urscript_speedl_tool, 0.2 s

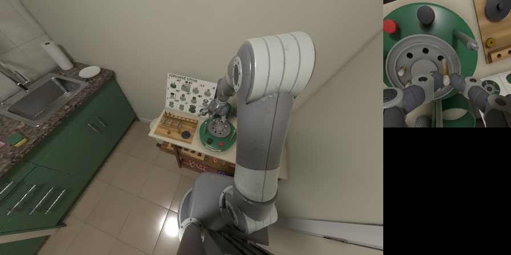R 149 682 501, -6 100 5, -78 -8 62, 5, tips 0 -17 175, 30 100 175, 0 12 178, -30 99 175. Base. Camera 1710, 0 84 54, 100 0 0

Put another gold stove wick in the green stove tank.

speedl(in_tool([-0.001, -0.032, 0.051, -0.01, 0.00, 0.06]), a=5)
rq_move(255)
set_thumb([0.000, 0.000, 0.000])
set_index([0.000, 0.000, 0.000])
set_middle([0.000, 0.000, 0.000])
set_ring([0.000, 0.000, 0.000])
set_base([0.000, 0.000, 0.00])
